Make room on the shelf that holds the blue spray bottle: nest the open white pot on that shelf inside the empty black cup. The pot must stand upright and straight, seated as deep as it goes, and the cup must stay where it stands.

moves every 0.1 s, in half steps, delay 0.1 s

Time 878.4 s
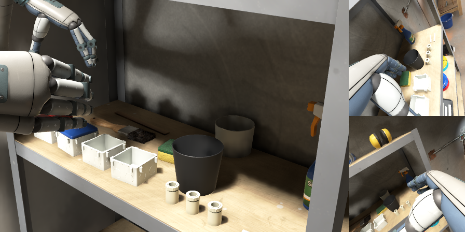C522 R460541373495544590600501505093t515490622i521603619m504605623r487605619l472601598e398564264 L444564475499600500400499507093t515510622i521397619m504395623r487394619l472398598e388591504

hold
Lt500502500i500498499m500499500
Lt500509498i500490495m500494497r500497499l500499500
Lt498517493i500480488m500485491r500494497l499494496
Lt500522487i500476483m500479486r500481488l499489492
Lt501518485i500485486m500481485r500476482l498484485
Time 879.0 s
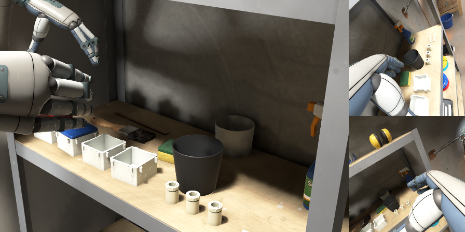C522 R460541373495544590600501505093t515490622i521603619m504605623r487605619l472601598e398564264 L444564475499600500400499507093t514523618i521381611m504384617r487389617l471395596e388591504

Lt499510491m500490491r500483485l498485485
Lt500504495i500498496m500494493r500492492
Lt500501498m500497497r500497497
Lt501500499i500501501m500501500r500501501
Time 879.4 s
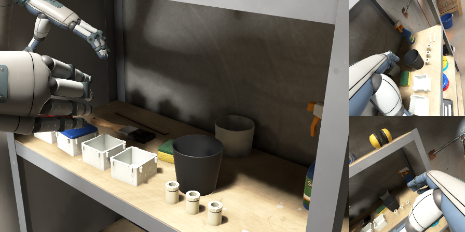C522 R460541373495544590600501505093t515490622i521603619m504605623r487605619l472601598e398564264 L444564475499600500400499507093t514537606i521370600m504369604r487368601l469378580e388591504

L501502503502498496500t500498501m500502501r500503503l500500501
L505504504502494490500t500490507i500505504m500504503
L508506508505490485500t500496503i500502502m500501501r500502501
L510506511505488478500t500489507i500507505m500504503
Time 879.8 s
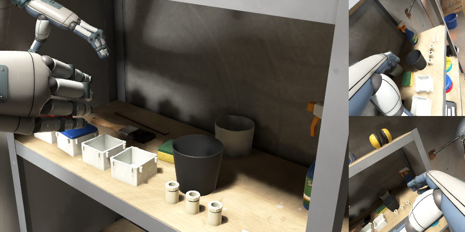C522 R460541373495544590600501505093t515490622i521603619m504605623r487605619l472601598e398564264 L445565475504600502400504504093t515532609i521373602m504371605r487371603l469378580e387592504

L514506517509488471500t500503497i500499500m500500501
L519506522510488463500
L525502528514492458500i500497498
L528496535517496457500
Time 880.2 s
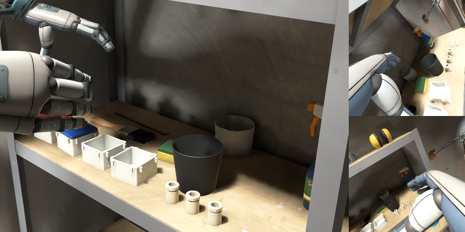C522 R460541373495544590600501505093t515490622i521603619m504605623r487605619l472601598e398564264 L450566480527596510404527496093t515533608i521373603m504372607r487372603l469379580e382600504

L535492535522500460500
L541490531528504462500
L550490526533506465500
L556494521536508468500
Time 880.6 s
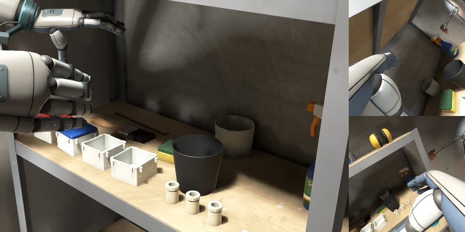C522 R460541373495544590600501505093t515490622i521603619m504605623r487605619l472601598e398564264 L459564487553581525416554505093t515533607i521373603m504372607r487371603l469379580e378612501

L567504512536508472500e489534486
L575514503537508475500
L585528496535510481500
L594540496533514484500
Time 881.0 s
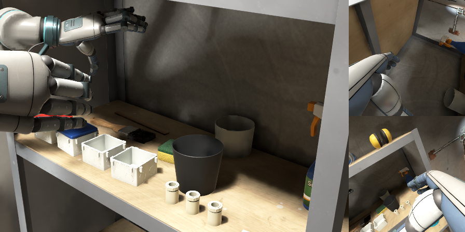C522 R460541373495544590600501505093t515490622i521603619m504605623r487605619l472601598e398564264 L474564489569560540429565527093t515533607i521373603m504372607r487371603l469379580e377620498

L599552498531518490500
L601560504529522498500
L601566510527524508500
L599568518526526516500e525452522
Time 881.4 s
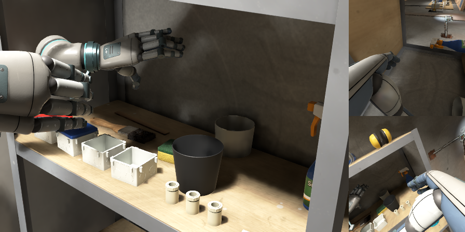C522 R460541373495544590600501505093t515490622i521603619m504605623r487605619l472601598e398564264 L496575489578548541437559551093t515533607i521373603m504372607r487371603l469379580e378622498

L597568528524524524500
L589564535523518532500
L583560539525510537500
L575556542526502540500
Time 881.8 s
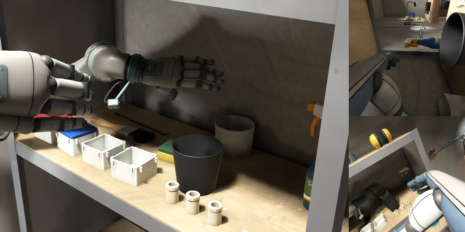C522 R460541373495544590600501505093t515490622i521603619m504605623r487605619l472601598e398564264 L516590495574556538437536569093t515533607i521373603m504372607r487371603l469379580e387609503

L563546539523494537500
L552536536522488529500
L539528531519488522500
L527520523513488515500
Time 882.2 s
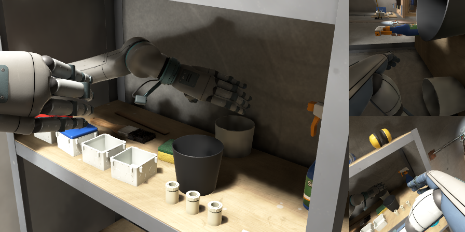C522 R460541373495544590600501505093t515490622i521603619m504605623r487605619l472601598e398564264 L528600504557564551429507570093t515533607i521373603m504372607r487371603l469379580e401594504

L516510514508492508500
L506504505
L502502501502498501500
L500500500
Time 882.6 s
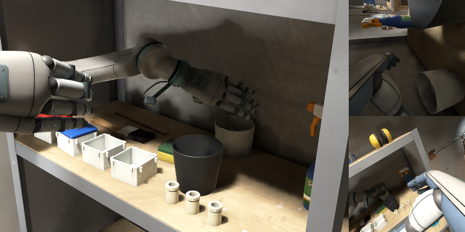C522 R460541373495544590600501505093t515490622i521603619m504605623r487605619l472601598e398564264 L531603507551564557426500567093t515533607i521373603m504372607r487371603l469379580e406589502

hold
Lt500499501i500502502m500502501l501501502
L503508503t500495504i500506505m500506505r500504504l502504505
L509522509i500506505
L517536516t501496504i500506505m500505504r500504504l501504505
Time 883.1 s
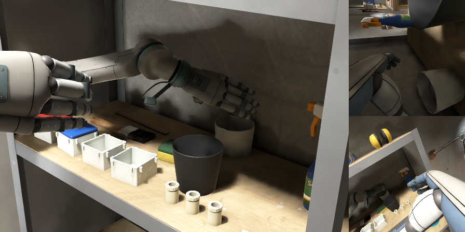C522 R460541373495544590600501505093t515490622i521603619m504605623r487605619l472601598e398564264 L531603507551564558425500566093t515532609i521376605m504374608r487372604l470380582e406589502

L523546521t501497504i500506504m500505504r500505504l501505505
L525550522t500496504i500506504m500505504r500506504l501505505
L521544521t500495503i500506504m500505504r500506504l501504504
L515532515m500505503r500505504l500504504
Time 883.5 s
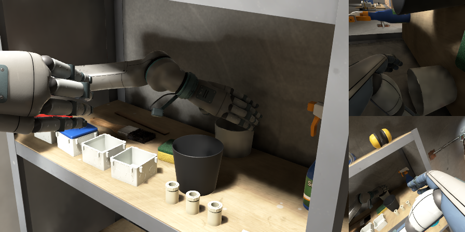C522 R460541373495544590600501505093t515490622i521603619m504605623r487605619l472601598e398564264 L535612511551564557425500566093t515527614i521384611m504381614r487379609l471386589e409588502

L509522509i500504503m500505503r500504503l500504504
L506512505t500498500i500505503m500505503r500504503l500505504
Lt500498500i500505503m500504503r500505503l500504503
Lt500496501i500505503m500504503r500505503l500507505
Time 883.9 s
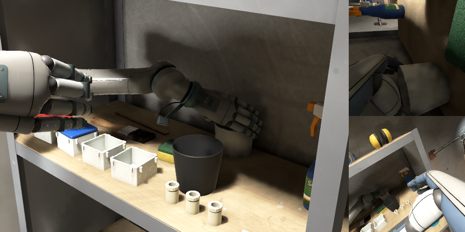C522 R460541373495544590600501505093t515490622i521603619m504605623r487605619l472601598e398564264 L538618513551564557425500566093t515522616i521389615m504387618r488385614l472392594e411588501

Lt500495502i500505503m500505503r500505503l500507505
Lt500495503i500500499m500506503r500504503
Lt500496503i500498499m500506502r500505503l500503502
Lt500496503m500505501r500507502l500503502
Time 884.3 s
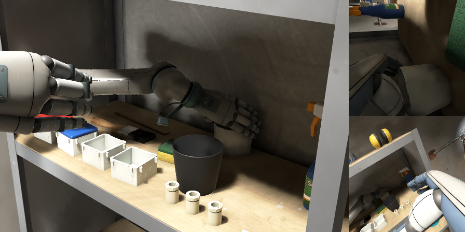C522 R460541373495544590600501505093t515490622i521603619m504605623r487605619l472601598e398564264 L538618513551564557425500566093t515517618i521394618m504392622r488390617l472399599e411588501

Lt500494503m500505500r500507501l500503502
Lt500494502m500504500l500504502
Lt500494501m500504500r500504500l500504502
Lt500499500i500503501m499500500r500502500l500499500
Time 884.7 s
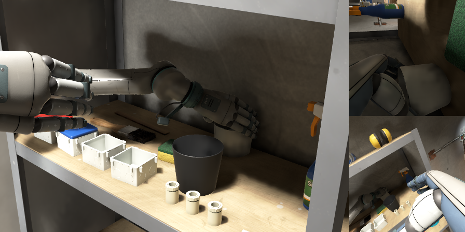C522 R460541373495544590600501505093t515490622i521603619m504605623r487605619l472601598e398564264 L538618513551564557425500566093t515511622i521391617m504399623r488399620l472404601e411588501

Lt500490502i500508503m500503501
Lt500480503i500511504m500506501
Lt500475502i500512503m500509501
Lm500510501
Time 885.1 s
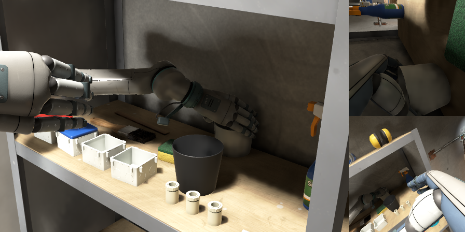C522 R460541373495544590600501505093t515490622i521603619m504605623r487605619l472601598e398564264 L538618513551564557425500566093t515507623i521396619m504399623r488401620l472403601e411588501

Lt500476501i499511503m500511500r500501500l500501500
hold
hold
hold
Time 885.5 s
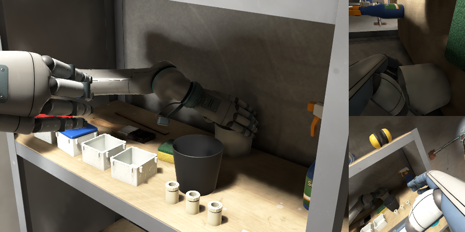C522 R460541373495544590600501505093t515490622i521603619m504605623r487605619l472601598e398564264 L538618513551564557425500566093t515506623i521396619m504399623r488402620l472404601e411588501

Lm501510501l501499499
Ll498493496
Ll498493496
Ll498494497
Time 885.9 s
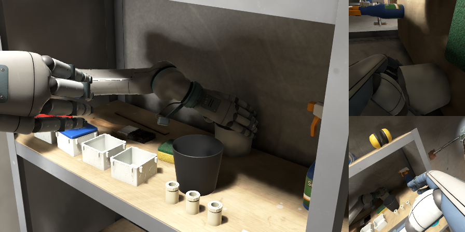C522 R460541373495544590600501505093t515490622i521603619m504605623r487605619l472601598e398564264 L538618513551564557425500566093t515506622i521396619m504399623r488402620l472402600e411588501

Li500510503
Ll499498499
Ll499497498
hold
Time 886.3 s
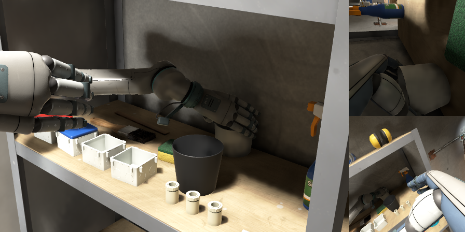C522 R460541373495544590600501505093t515490622i521603619m504605623r487605619l472601598e398564264 L538618513551564557425500566093t515506623i522395619m504399623r488402620l469395596e411588501

hold
L498498499
L498496499
L497492497
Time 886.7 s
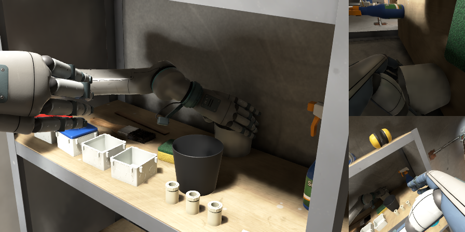C522 R460541373495544590600501505093t515490622i521603619m504605623r487605619l472601598e398564264 L538618513551564557425500566093t515506623i522395619m504399623r488402620l469393595e411588501

L496486494
L496476489500502500500
L493468486
L489458480500502500500
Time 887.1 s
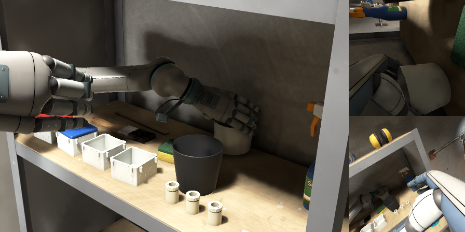C522 R460541373495544590600501505093t515490622i521603619m504605623r487605619l472601598e398564264 L537615512551564557426500567093t516506623i522395619m504399623r488402620l469393595e410588501

L485454476500502500500
L481448470500504500500
L479444464
L476444456500504500500
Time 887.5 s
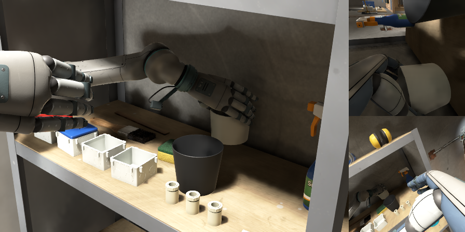C522 R460541373495544590600501505093t515490622i521603619m504605623r487605619l472601598e398564264 L534606507552564556427500568093t516506623i522395619m504399623r488402620l469393595e408588502

L472448450500504500500
L469450442500504500500
L466458439500504500500
L463466435
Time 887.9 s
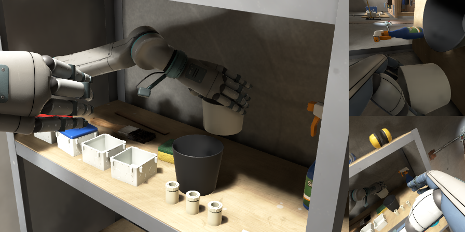C522 R460541373495544590600502505093t515490622i521603619m504605623r487605619l472601598e398564264 L528593495554564554429500571093t516506623i522395619m504399623r488402620l469393595e406588502

L463474435499504502500
L465482436
L466488439500504500500
L470494445
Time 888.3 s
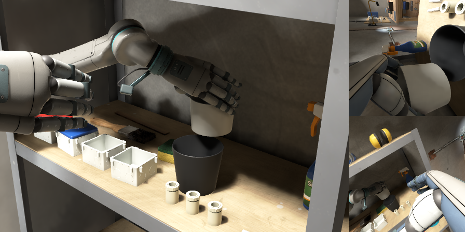C522 R460541373495544590600501505093t515490622i521603619m504605623r487605619l472601598e398564264 L520589481555564553431500572093t516506623i522395619m504399623r488402620l469393595e404589503

L473498453500502500500
L477500459500502500500
L482502466
L486502476499502502500
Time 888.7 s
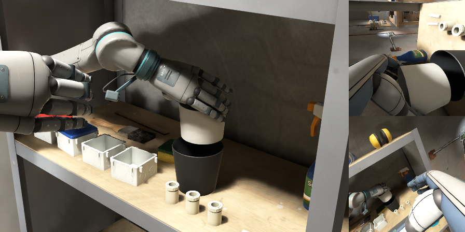C522 R460541373495544590600501505093t515490622i521603619m504605623r487605619l472601598e398564264 L514588471556564552432500573093t516506623i522395619m504399623r488402620l469393595e403590503

L489500484
L495500491
L498500495
hold
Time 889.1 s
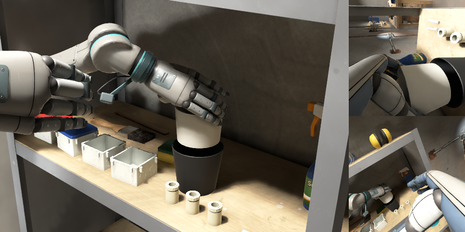C522 R460541373495544590600501505093t515490622i521603619m504605623r487605619l472601598e398564264 L513589468556565552432500574093t516506623i522395619m504399623r488402620l469393595e403590503

hold
L500502500
L500508500
L497518501
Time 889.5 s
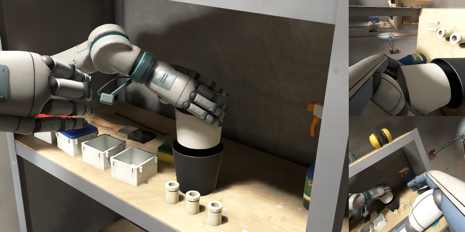C522 R460541373495544590600501505093t515490622i521603619m504605623r487605619l472601598e398564264 L513589468556565552432500574093t516506623i522395619m504399623r488402620l469393595e403590503

L497526501
L499532502
L500538500
L500540500
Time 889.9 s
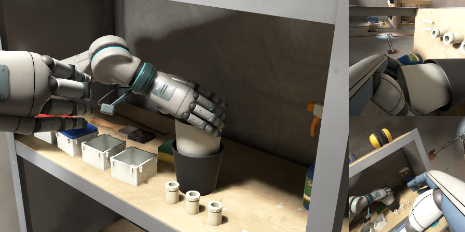C522 R460541373495544590600501505093t515490622i521603619m504605623r487605619l472601598e398564264 L512595468556565552432500574093t516506623i522395619m504399623r488402620l469393595e401592503

L500536500
L500528500
L498522499
L498512499
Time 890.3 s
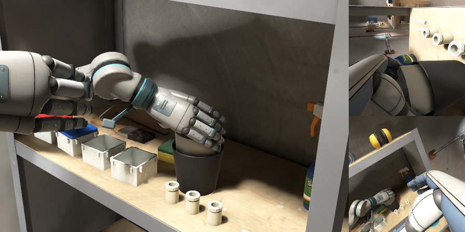C522 R460541373495544590600501505093t515490622i521603619m504605623r487605619l472601598e398564264 L513603468556565552433500574093t516506623i522395619m504399623r488402620l469393595e399596504

L500506500
hold
hold
hold
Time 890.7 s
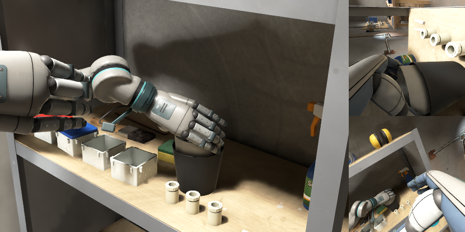C522 R460541373495544590600501505093t515490622i521603619m504605623r487605619l472601598e398564264 L512604468556564552433500574093t515506622i522395619m504399623r488402620l469393595e399596504

Lt500482502i499508503m500508501l500499500
L499500502t500494501i500503501m500503500
Lt500501500i500499499m500499500r500499500l500499499
Lt500503499i500497498m500497500r500496500l500497498
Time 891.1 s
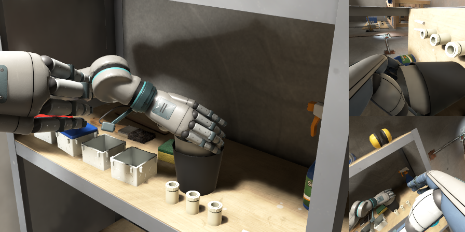C522 R460541373495544590600501505093t515490622i521603619m504605623r487605619l472601598e398564264 L512604468556565551433500574093t515507622i522394618m503399623r488402620l469392594e399596504

L502498501t500504498i500493496m500495499r500495500l500496497
Lt500513494i500487490m501485492r500482492l500490491
Lt500515494i500491494m501488493l501492493
L498498499t498511496i499496497m500490494l502498498
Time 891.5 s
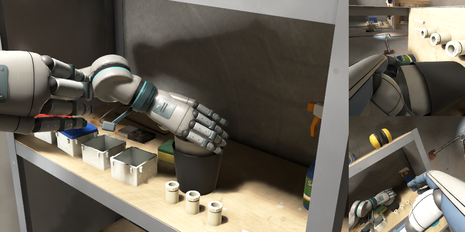C522 R460541373495544590600501505093t515490622i521603619m504605623r487605619l472601598e398564264 L512604469556565552433500574093t515517619i522384611m504388618r488389616l469385588e399596504

L496494498t500505497r500495497l502502502
L495488498
L489474491
L481458483r500499499
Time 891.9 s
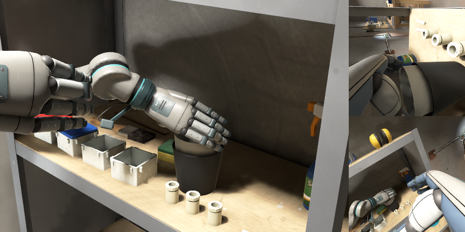C522 R460541373495544590600501505093t515490622i521603619m504605623r487605619l472601598e398564264 L511602468556565552433500574093t515523616i521382610m504381615r488381611l471385588e399596504

L469446466
L457442450
L447452437
L446466430499500502500
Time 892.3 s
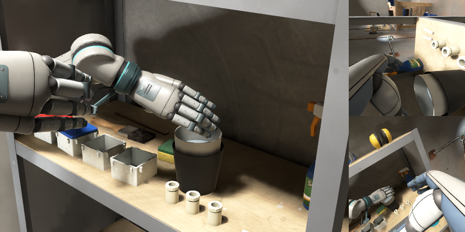C522 R460541373495544590600501505093t515490622i521603619m504605623r487605619l472601598e398564264 L504591460556564552433500574093t515523616i521382610m504381615r488380610l471385588e400593504

L455476438
L465482451
L481492474
L495498491
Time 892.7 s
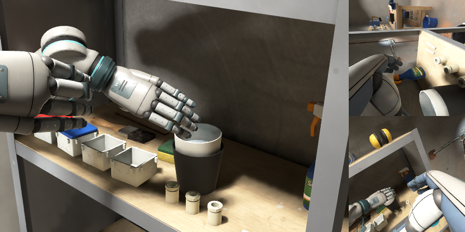C522 R460541373495544590600501505093t515490622i521603619m504605623r487605619l472601598e398564264 L495586448556565552432500574093t515523616i521382610m504381615r488380610l471385588e402588503

hold
hold
hold
hold
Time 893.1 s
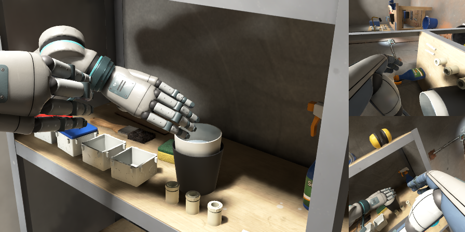C522 R460541373495544590600501505093t515490622i521603619m504605623r487605619l472601598e398564264 L495586448556565552432500574093t515523616i521382610m504381615r488380610l471385588e403588503

hold
hold
hold
hold
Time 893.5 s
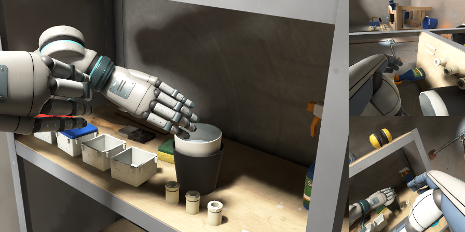C522 R460541373495544590600501505093t515490622i521603619m504605623r487605619l472601598e398564264 L495586448556565551432500574093t515523616i521382610m504381615r488380610l471385588e403588503

hold
hold
hold
hold
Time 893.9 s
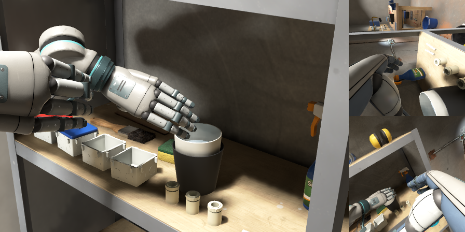C522 R460541373495544590600501505093t515490622i521603619m504605623r487605619l472601598e398564264 L495586448556565551432500574093t515523616i521382610m504381615r488380610l471385588e403588503

done
